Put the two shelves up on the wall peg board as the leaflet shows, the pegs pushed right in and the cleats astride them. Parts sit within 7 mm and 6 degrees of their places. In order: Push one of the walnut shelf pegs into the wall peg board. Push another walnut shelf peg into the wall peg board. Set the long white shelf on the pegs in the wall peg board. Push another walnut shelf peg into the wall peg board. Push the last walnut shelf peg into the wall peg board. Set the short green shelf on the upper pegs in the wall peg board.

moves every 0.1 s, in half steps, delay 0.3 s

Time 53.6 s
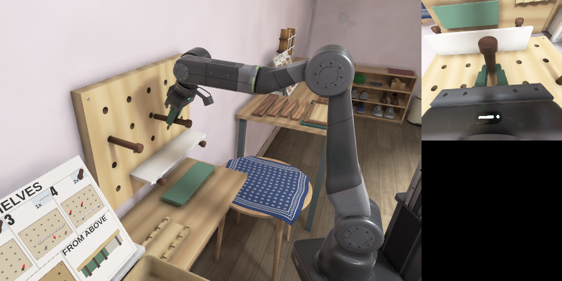C528 R469604475463590520456502410019e569543414

R473498510
R469500512
R473498513500500500500
R485498507
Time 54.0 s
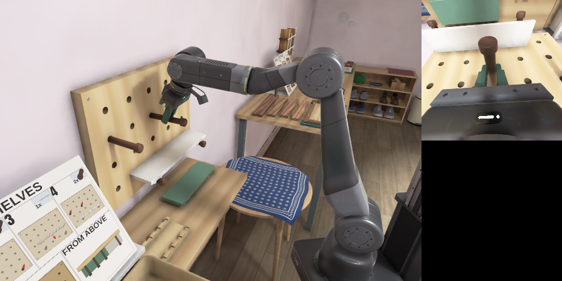C528 R465605477463591520456502410019e564545416

R496498502
hold
hold
R498498499502502501540
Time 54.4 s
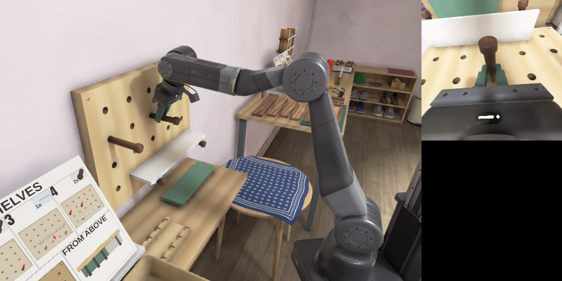C528 R459605480463591520456502410019e559548418

R498498499502502501540
R500498500502500501540
R500498500500498500540
R500498500499500502540
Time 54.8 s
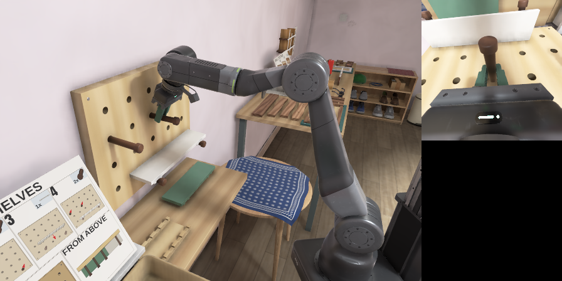C528 R459605480464591520456502410019e558548418

R501498498500500503531
R504496498502500501500
hold
R509486494
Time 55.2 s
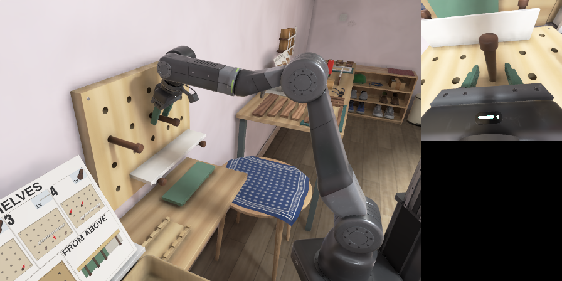C528 R459605480463591520456502410068e558548418

R518466488
R540456479
R564464470
R582486465
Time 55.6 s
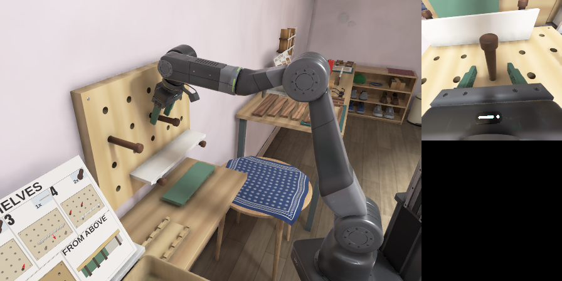C528 R460603480463591520456502410070e559548418

R590516471
R587544482498500499500
R579564490
R564576500
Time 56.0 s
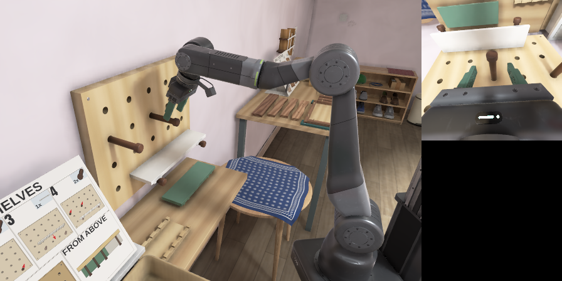C528 R474598473463591521456502410070e572542412

R552584510498502499500
R539592518
R527594527498500499500
R521594530500500497500
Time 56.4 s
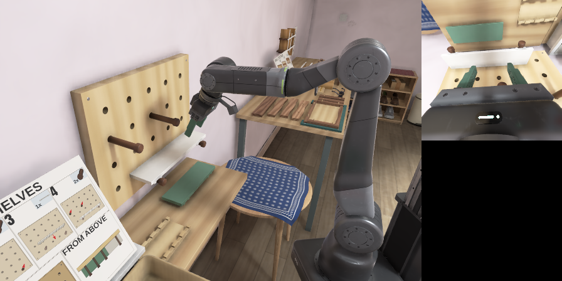C528 R490613472463591520456502410070e585538408

R517596532
R514596532498500499500
R511594533
R503592537
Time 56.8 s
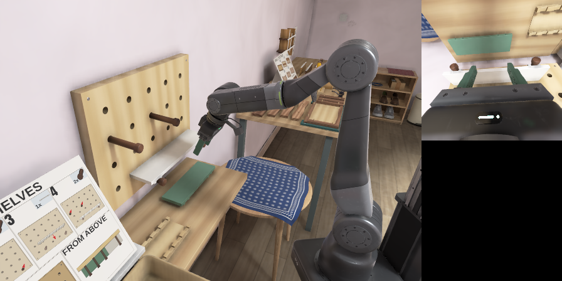C528 R495634478464591519456501410070e581539412

R491590540
R480586542498502499500
R472580539
R473568530
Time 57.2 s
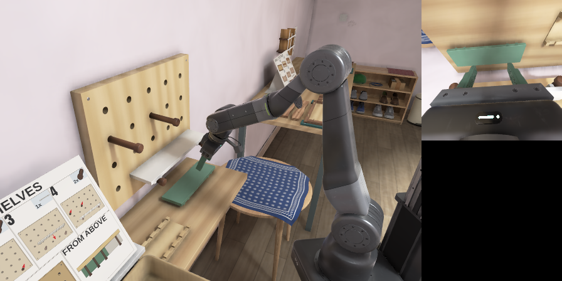C528 R497656486465592518456501410070e570544421

R480550518
R488530506
R497512500
hold
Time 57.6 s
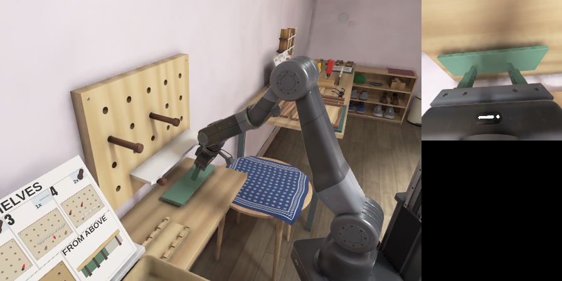C528 R491673494465592517455500411070e557553433

hold
R492506504
R483514507
R483518507
R489516505
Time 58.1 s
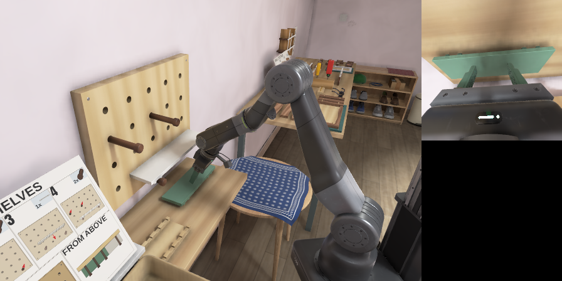C528 R490675495465592518455500411070e554556435

R494516501
R501512498
R523510489
R545510478
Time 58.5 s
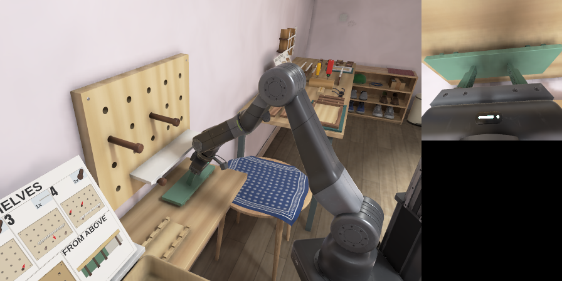C528 R486680497465592518455500411070e549559437

R564510470
R566508466
R558494471
R546478477
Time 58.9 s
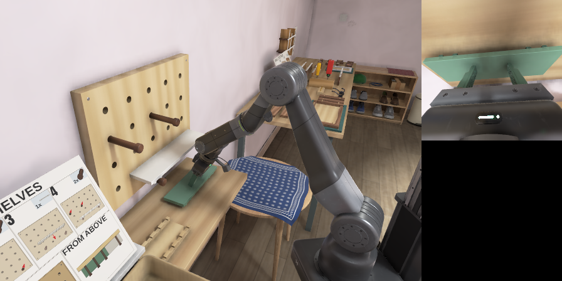C528 R490680495464592518455500411070e552558436

R527462487
R515458493
R504472498
hold
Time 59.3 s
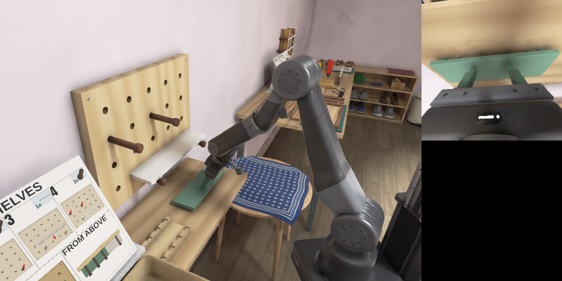C528 R502678489465592518455500411070e559552432

R501498498
hold
R501500498
R501510498500498500500
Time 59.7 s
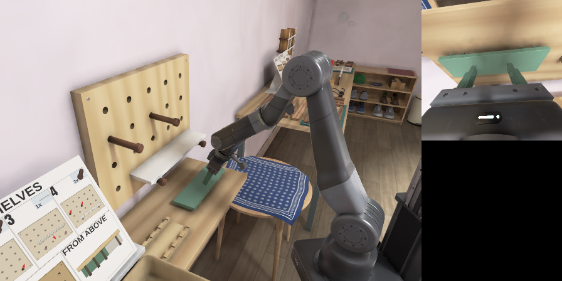C528 R503672489465592518455500411070e563549430

R502518497
R502514497
hold
hold
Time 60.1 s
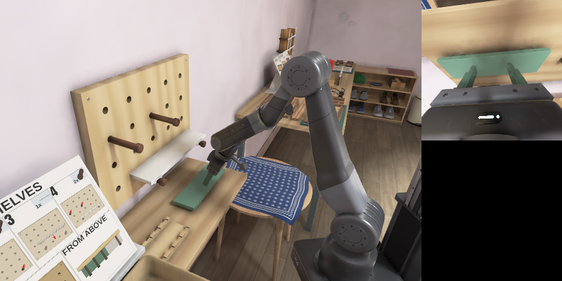C528 R503674489465592517456500410070e562550430

hold
R490506503
R483514507
R483520507500498500500
R486518505
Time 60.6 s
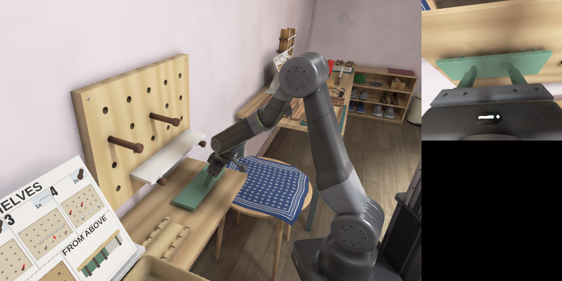C528 R503675488465592517456500410070e561550431

R493516503
R501512498
R516510492
R528504486
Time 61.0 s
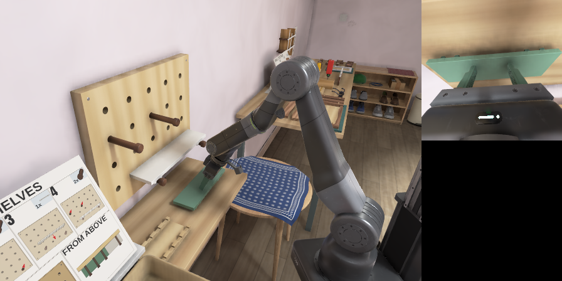C528 R499680490465592517457500410070e557554434

R528488486
R517468490
R508458496
R505464496
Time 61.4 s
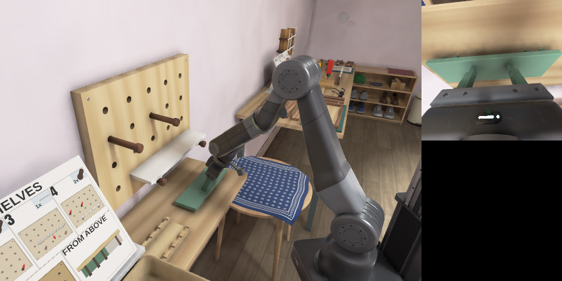C528 R502680489465592517457500410070e558553433

R502480497
hold
R501500498
hold
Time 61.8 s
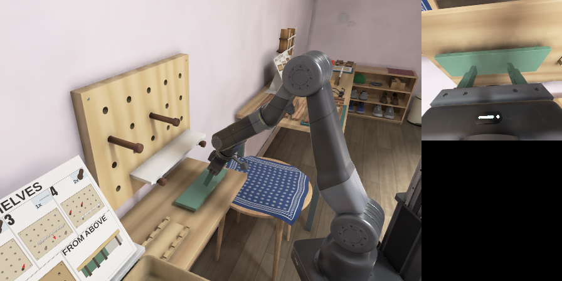C528 R504672488465592517457500410070e563549430

hold
hold
R500498500497514500540
R497498500492530501500
R496498502487540501500
